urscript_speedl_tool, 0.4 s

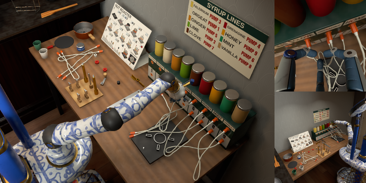R 242 1135 928, 42 86 28, -13 36 -92, 20, tips 0 -18 133, 15 9 132, -16 9 133. Base. Camera 1324, 0 76 65, 100 0 0

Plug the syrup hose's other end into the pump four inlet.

speedl(in_tool([-0.097, -0.047, 0.027, -0.10, -0.06, -1.21]), a=5)
rq_move(218)
set_thumb([0.000, 0.000, 0.000])
set_index([0.000, 0.000, 0.000])
set_middle([0.000, 0.000, 0.000])
set_base([0.000, 0.000, 0.000])
